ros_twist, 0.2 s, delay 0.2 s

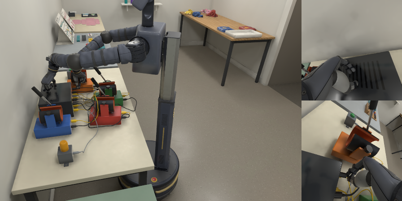R 558 -8 896, -2 26 -96, 15 -95 -26, 0, tips 16 41 125, 25 54 127, 8 52 127, -10 43 56, -22 42 51. L 664 156 949, -11 -18 -98, -56 -80 21, 28, tips 15 -25 124, 24 -68 126, 6 -69 125, -10 -40 66, -22 -39 59. Base. Camera -210 1381 1711, 13 -84 -52, -98 -17 4

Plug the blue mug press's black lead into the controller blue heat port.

right_twist: {linear: {x: 0.000, y: 0.003, z: -0.009}, angular: {x: 0.00, y: 0.00, z: 0.00}}
right_gripper: {position: 0.000}
right_thumb: {thumb_x: -0.008, thumb_y: -0.050, thumb_z: 0.027}
right_index: {index_x: 0.006, index_y: 0.028, index_z: 0.012}
right_middle: {middle_x: 0.004, middle_y: 0.021, middle_z: 0.014}
right_ring: {ring_x: 0.000, ring_y: 0.000, ring_z: 0.000}
right_little: {little_x: 0.000, little_y: 0.000, little_z: 0.000}
left_twist: {linear: {x: -0.001, y: 0.002, z: 0.000}, angular: {x: 0.00, y: 0.00, z: 0.00}}
left_gripper: {position: 0.031}
left_thumb: {thumb_x: 0.000, thumb_y: 0.000, thumb_z: 0.000}
left_index: {index_x: 0.001, index_y: -0.005, index_z: -0.004}
left_middle: {middle_x: 0.000, middle_y: 0.000, middle_z: 0.000}
left_ring: {ring_x: 0.000, ring_y: 0.000, ring_z: 0.000}
left_little: {little_x: 0.000, little_y: 0.000, little_z: 0.000}
cmd_vel: {linear: {x: 0.000, y: 0.000}, angular: {z: 0.00}}
